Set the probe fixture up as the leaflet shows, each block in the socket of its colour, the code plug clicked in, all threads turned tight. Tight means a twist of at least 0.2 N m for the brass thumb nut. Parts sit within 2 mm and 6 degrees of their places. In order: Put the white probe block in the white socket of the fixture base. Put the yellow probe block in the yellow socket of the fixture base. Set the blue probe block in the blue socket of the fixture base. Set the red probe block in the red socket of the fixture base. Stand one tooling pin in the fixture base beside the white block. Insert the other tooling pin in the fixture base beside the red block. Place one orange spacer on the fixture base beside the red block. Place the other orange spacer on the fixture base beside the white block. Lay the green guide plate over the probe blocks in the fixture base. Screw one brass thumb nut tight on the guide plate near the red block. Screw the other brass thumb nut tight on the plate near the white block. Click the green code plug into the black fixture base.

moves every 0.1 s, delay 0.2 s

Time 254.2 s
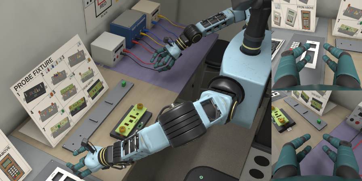C541 R528742566426564477471501596030t519477631i519523631m481523631r481477631e639689603 L451740427423558527534500594032t519524631i519476631m481476631r481524631e530647386

R462504486503527476500e413507487
R463504486501527475500
R465505486500526475500
R466507486498526475500
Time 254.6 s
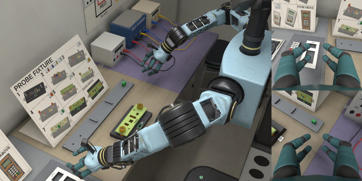C541 R516744563440580497497501600030t519477631i519523631m481523631r481477631e615694603 L451740427423558527534500594032t519524631i519476631m481476631r481524631e530647386

R466508486496525476500
R467510486494524478500
R470513487494521480500
R474516489494518483500
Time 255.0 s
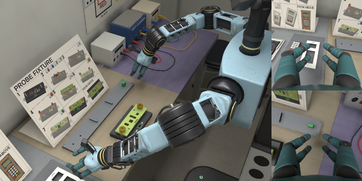C541 R503747559469595509529501596030t519477631i519523631m481523631r481477631e584694589 L450740427423558527534500594032t519524631i519476631m481476631r481524631e530647386

R482519492495513488500
R490520495496509493500
R496515497
R499509499499502499500
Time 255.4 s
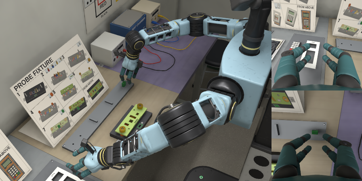C541 R495753555489599506547500588030t519477631i519523631m481523631r481477631e573696577 L450740427423558527534500594032t519524631i519476631m481476631r481524631e531647386

hold
hold
hold
hold
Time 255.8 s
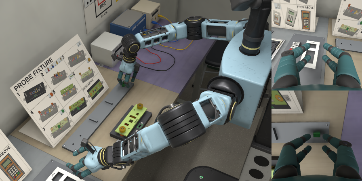C541 R494756555491599505550500587030t519477631i519523631m481523631r481477631e572697576 L451740427423558527534500594032t519524631i519476631m481476631r481524631e531647386

R502502500
R502506500
R502509500
R502510500
R502510501
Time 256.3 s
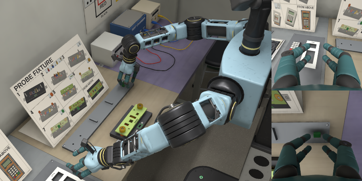C541 R494757555491599505549500587030t519477631i519523631m481523631r481477631e572697576 L450740427423558528534500594032t519524631i519476631m481476631r481524631e531647386

R501509501
R501507501
hold
R502501500
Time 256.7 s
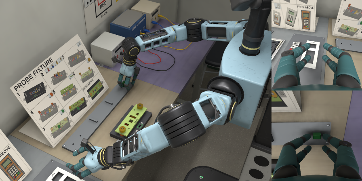C541 R494760555491599505549500587030t519477631i519523631m481523631r481477631e572699575 L450740427423558528534500594032t519524631i519476631m481476631r481524631e531647386

hold
hold
hold
Rt500505500i500495500m500495500r500505500
hold
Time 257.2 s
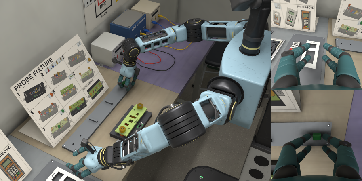C541 R494761555491599505549500587030t519477631i519523631m481523631r481477631e572699575 L450740427423558528534500594032t519524631i519476631m481476631r481524631e531647386

Rt500505500i500494500m500495500r500505500
Rt500505500i500494500m500495500r500505500
Rt500505500i500495500m500495500r500505500
Rt500503500i500499500m500495500r500505500
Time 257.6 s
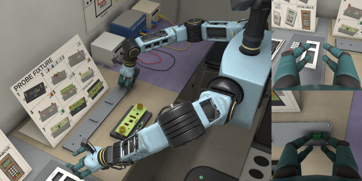C541 R494761555491599505549500587020t519482631i519518631m481518631r481482631e572699575 L450740427423558528534500594032t519524631i519476631m481476631r481524631e531647386

Rt500500499m500495500r500505500
Rm500495500r500505500
Rm500495500r500505500
Rm500495500r500505500
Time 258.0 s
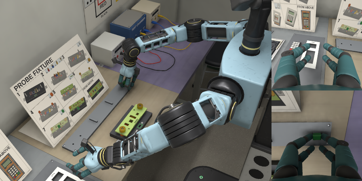C541 R494761555491599505549500587018t519483631i519518632m481513631r481487631e572699575 L450740427423558528534500594032t519524631i519476631m481476631r481524631e531647386

Rm500495500r500505500
Rt500499500m500495500r500505500
Rt500505499i500490497m500493497r500507497
Rt500516494i500474488m500478487r500522487
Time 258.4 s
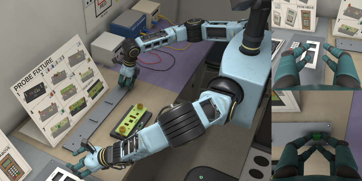C541 R494761555491599505549500587019t519483631i519517632m481507631r481493631e572699575 L450740427423558528534500594032t519524631i519476631m481476631r481524631e531647386

Rt500525487i500462476m500466474r500534474
Rt500527484i500460472m500464470r500536470
R501495500t500527485i500460472
R501487500e499492502
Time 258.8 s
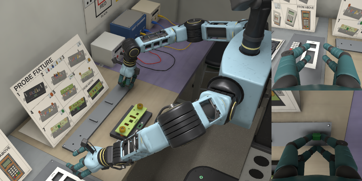C541 R494761555491599505549500587013t519485630i519515631m481505630r481495630e572699575 L450740427423558528534500594032t519524631i519476631m481476631r481524631e531647386

R502477498t500525486e498488503
R503467494e498484504
R506462484
R510461470
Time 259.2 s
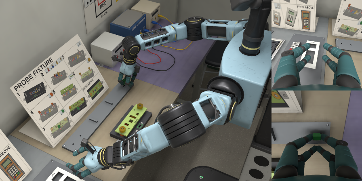C541 R494757555491599505550500587013t519486629i519515631m481505630r481495630e572697576 L450740427423558528534500594032t519524631i519476631m481476631r481524631e531647386

R514467455
R517478442
R519487434
R520493431
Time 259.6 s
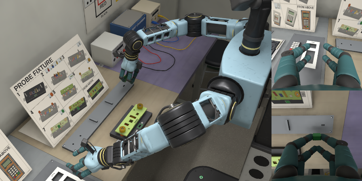C541 R497745542490599505549500587013t519486629i519515631m481505630r481495630e570692575 L450740427423558528534500594032t519524631i519476631m481476631r481524631e531647386

R521496430e485500473
R522498430
R522499430e485509463
R521499429e490532451
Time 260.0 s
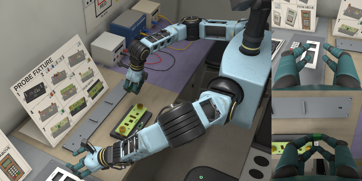C541 R503743519491599506550500587013t519486629i519515631m481505630r481495630e565693567 L450740427423558527534500594032t519524631i519476631m481476631r481524631e531647386

R520503433e497547444
R518510440e503549443
R515519452e507540452
R512526465e508529465
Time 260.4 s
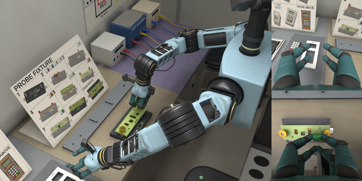C541 R508744499491599506549500587013t519486629i519515631m481505630r481495630e563700556 L450740427423558527534500594032t519524631i519476631m481476631r481524631e531647386

R508528479
R505526489
R503520496t499525487i500459471
R502512499
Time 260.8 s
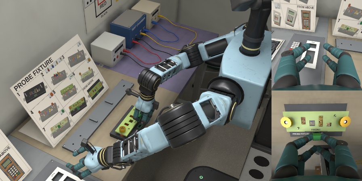C541 R511753488491599506549500587013t519486629i519515631m481505630r481495630e565712542 L450740427423558528534500594032t519524631i519476631m481476631r481524631e530647386

hold
hold
hold
hold
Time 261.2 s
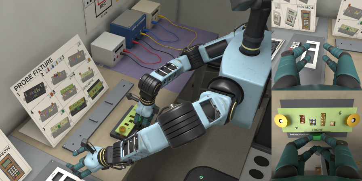C541 R512756487491599505549500587013t518486630i519515631m481505630r481495630e566714542 L450740427423558528534500594032t519524631i519476631m481476631r481524631e530647386

R501501500502501500500
R502502500504501499500
R502502500
R502502500503500500500
hold
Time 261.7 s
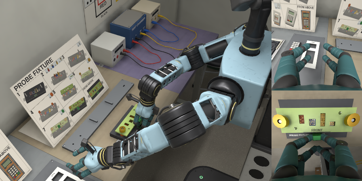C541 R512757487492599508550497587013t518486630i519515631m481505630r481495630e566713541 L450740427423558528534500594032t519524631i519476631m481476631r481524631e531647386

R501501501
R501500501500500500500
hold
hold
R501500500
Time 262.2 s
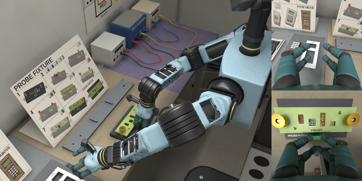C541 R512757487492599510550496587013t518486630i519515631m481505630r481495630e566713540 L450740427423558528534500594032t519524631i519476631m481476631r481524631e530647386

hold
R502501500
R502502500
R502502501
R501502501
R501502501
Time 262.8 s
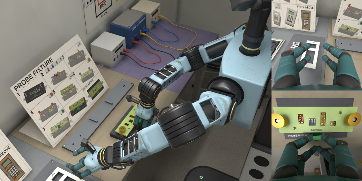C541 R512758487492599510550496587013t518486630i519515631m481505630r481495630e566713540 L450740427423558528534500594032t519524631i519476631m481476631r481524631e531647386

hold
hold
R501503500
R501505500
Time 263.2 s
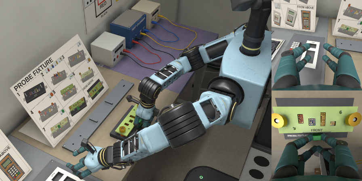C541 R512758487492599510550496587013t518486629i519515631m481505630r481495630e566713540 L451740427423558528534500594032t519524631i519476631m481476631r481524631e530647386

R501507501i499459470
R501508501
R501510501
R501511501
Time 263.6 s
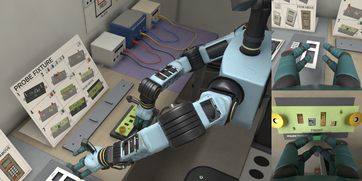C541 R512759487491599510550496586013t518486629i519515631m481505630r481495630e566714540 L451740427423558528534500594032t519524631i519476631m481476631r481524631e530647386

R501512501
R500510501
hold
Rt501525486i500460472
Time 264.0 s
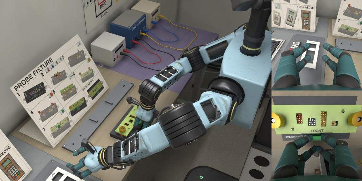C541 R512760487491599510550496586013t518486629i519515631m481505630r481495630e566714540 L451740427423558528534500594032t519524631i519476631m481476631r481524631e530647386

R500506501
R501502501
R501500501
R501498501
R501496501
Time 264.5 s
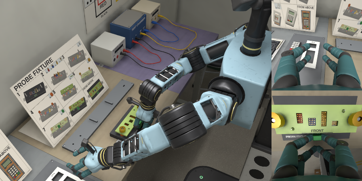C541 R512760487491599510550496587013t519487629i519515631m481505630r481495630e566714540 L451740427423558528534500594032t519524631i519476631m481476631r481524631e530647386

R501496501
R501496501
hold
hold
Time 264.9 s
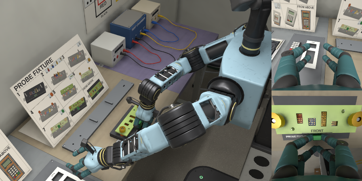C541 R512760487492599510550496587013t519486629i519515631m481505630r481495630e566714540 L450740427423558528534500594032t519524631i519476631m481476631r481524631e531647386

Rt500513494i500477489m500480488r500520488
Rt499500500i500500499m500501500r500500501
Rt500498500i500502500m500502500r500498500
Rt500496500i500504500m500504500r500496500
Rt500493500i500506500m500512500r500488500
